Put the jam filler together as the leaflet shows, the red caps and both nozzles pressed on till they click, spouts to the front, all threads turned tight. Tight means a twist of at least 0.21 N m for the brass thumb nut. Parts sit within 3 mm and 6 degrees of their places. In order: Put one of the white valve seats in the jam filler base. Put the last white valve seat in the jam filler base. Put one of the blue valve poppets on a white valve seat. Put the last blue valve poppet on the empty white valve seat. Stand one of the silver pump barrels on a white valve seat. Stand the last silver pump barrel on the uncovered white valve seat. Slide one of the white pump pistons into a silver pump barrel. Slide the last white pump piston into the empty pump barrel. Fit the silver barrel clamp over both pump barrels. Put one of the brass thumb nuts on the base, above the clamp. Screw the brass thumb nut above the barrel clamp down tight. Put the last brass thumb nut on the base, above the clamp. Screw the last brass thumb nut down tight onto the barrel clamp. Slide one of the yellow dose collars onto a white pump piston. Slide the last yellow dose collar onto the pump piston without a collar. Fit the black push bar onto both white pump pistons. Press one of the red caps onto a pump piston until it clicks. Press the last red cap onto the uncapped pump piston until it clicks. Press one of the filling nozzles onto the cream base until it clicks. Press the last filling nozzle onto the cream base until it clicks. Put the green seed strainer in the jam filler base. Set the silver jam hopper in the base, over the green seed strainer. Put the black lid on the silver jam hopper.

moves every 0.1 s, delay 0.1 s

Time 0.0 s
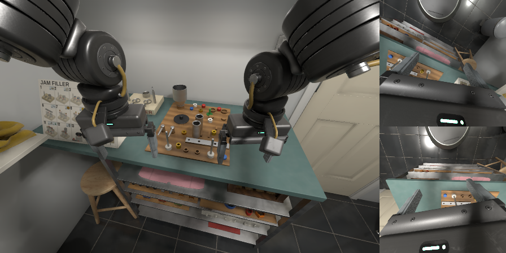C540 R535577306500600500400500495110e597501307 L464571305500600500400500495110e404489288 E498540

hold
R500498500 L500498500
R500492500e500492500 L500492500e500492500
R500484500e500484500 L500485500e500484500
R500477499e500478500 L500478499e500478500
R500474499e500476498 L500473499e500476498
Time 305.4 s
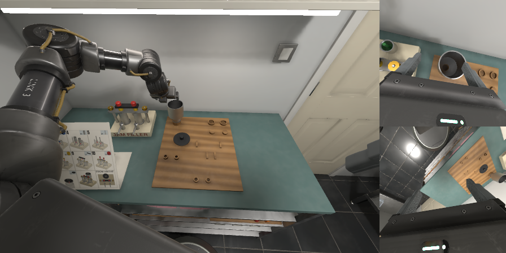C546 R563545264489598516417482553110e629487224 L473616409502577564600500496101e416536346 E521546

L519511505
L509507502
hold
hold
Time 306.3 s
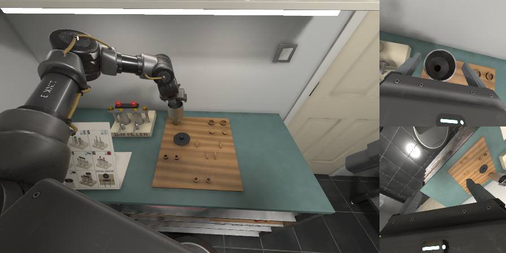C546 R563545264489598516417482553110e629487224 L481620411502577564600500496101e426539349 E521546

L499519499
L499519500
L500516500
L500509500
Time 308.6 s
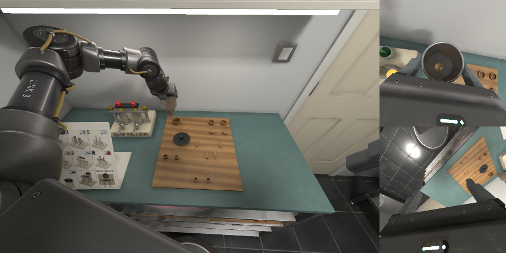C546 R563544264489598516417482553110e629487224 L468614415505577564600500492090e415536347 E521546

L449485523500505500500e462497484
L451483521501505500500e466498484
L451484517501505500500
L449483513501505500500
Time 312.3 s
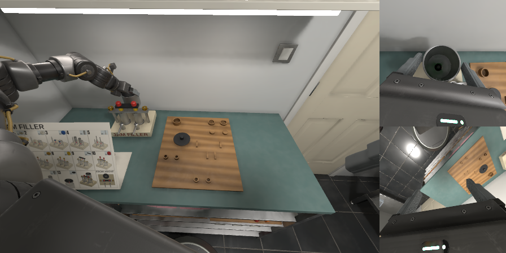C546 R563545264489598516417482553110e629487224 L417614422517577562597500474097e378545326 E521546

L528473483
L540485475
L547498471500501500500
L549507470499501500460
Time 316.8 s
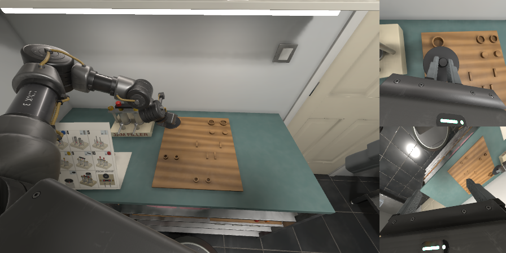C546 R563545264489598516417482553110e629487224 L475630386522577560594500466021e407546345 E521546

L459468526500504500500
L458470527500504500500
L458471527500503500500e467494476
L457472528500503500500e473493478
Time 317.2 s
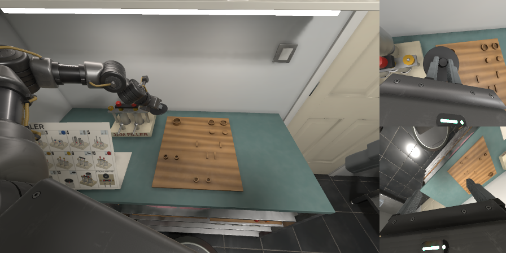C546 R563545264489598516417482553110e629487224 L458617397525577559592500461021e388542334 E521546

L457474527500503500500e477494480
L456475528500504500500
L456477528500504500500
L454480529500503500500
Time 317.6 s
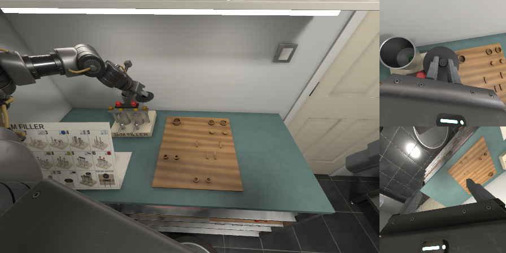C546 R563545264489598516417482553110e629487224 L440606409528577557590500456021e379540326 E521546

L454483529501503500500
L457492527501503500500
L463502523500503500500
L476513515500502501500
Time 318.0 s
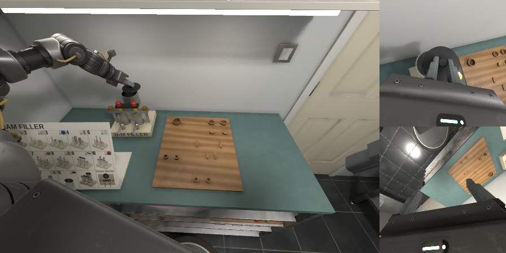C546 R563545264489598516417482553110e629487224 L422601420532577556587499451021e376540324 E521546

L488516508
L496512502
hold
hold
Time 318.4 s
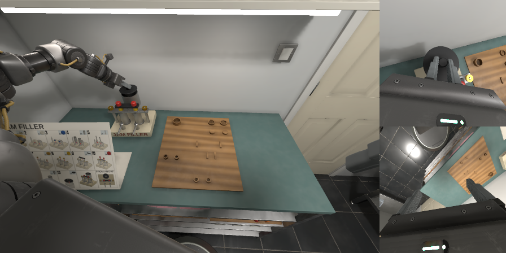C546 R563545264489598516417482553110e629487224 L417606423532577555587500450021e377543325 E521546

hold
hold
L500503499
L501506499
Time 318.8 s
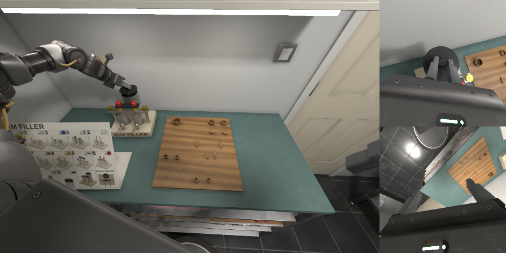C546 R563545264489598516417482553110e629487224 L417606423532577555587500450021e377543325 E521546

L500508499
L500508499
L500508499
L500507500
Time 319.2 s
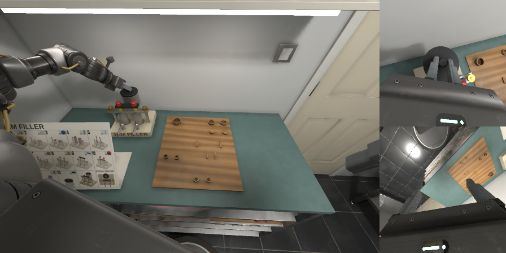C546 R563545264489598516417482553110e629487224 L417610422532577555587500450021e377544325 E521546

L500504500
hold
hold
hold
L500502500500501500510
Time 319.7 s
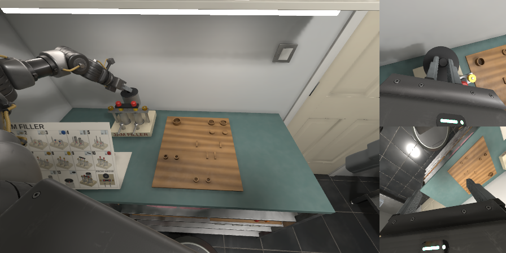C546 R563545264489598516417482553110e629487224 L417611423532577556587500450021e377545325 E521546

L500502500500501500508
hold
hold
L500495500e501494500
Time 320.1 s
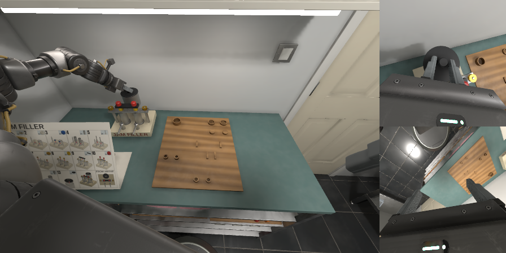C546 R563545264489598516417482553110e629487224 L417611422532577555586500450029e377545325 E521546

L500487500
L501477498499500500540
L501471496499500500540
L502471488497500502540
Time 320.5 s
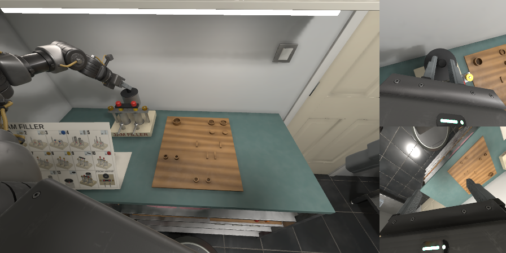C546 R563545264489598516417482553110e629487224 L417604422532577555586500450030e377541324 E521546

L503479476493500504540
L505489463489500506536
L506496453487500508500
L506499451486500508500
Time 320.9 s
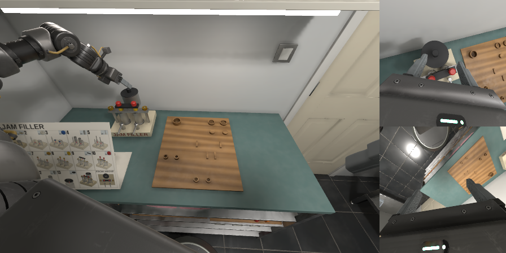C546 R563545264489598516417482553110e629487224 L419598411528584547586500450080e375537322 E521546

L505500454487500508500
L504501462489500506500e502490499
L503501472492500505500e502490499
L502500482494500503500
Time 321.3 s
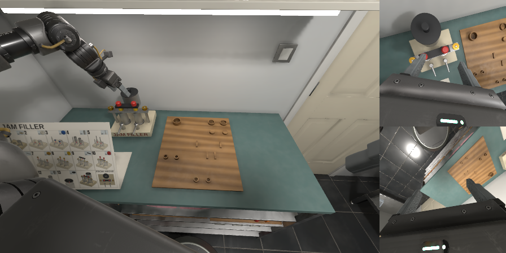C546 R563545264489598516417482553110e629487224 L420598394519593533587500450080e374534320 E521546

L501500492
hold
hold
hold
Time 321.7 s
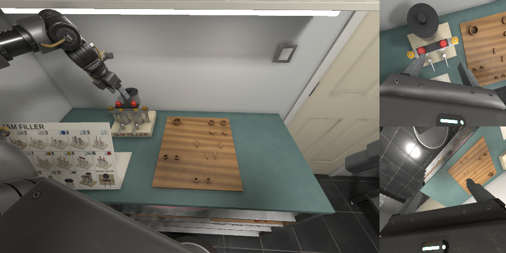C546 R563545264489598516417482553110e629487224 L421598391517594529587500450080e375532320 E521546

hold
hold
hold
hold
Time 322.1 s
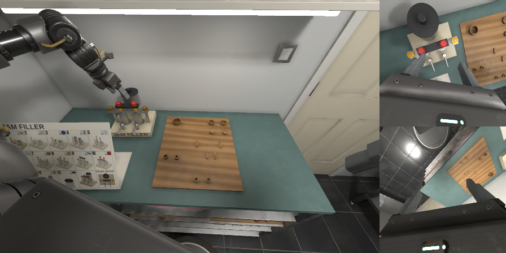C546 R563545264489598516417482553110e629487224 L421598391517594529587500450080e375532320 E521546

hold
hold
hold
hold
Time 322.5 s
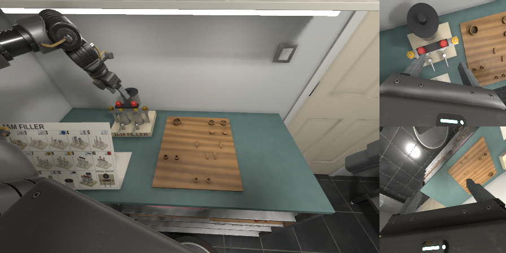C546 R563545264489598516417482553110e629487224 L421598391517594529587500450080e375532320 E521546

done
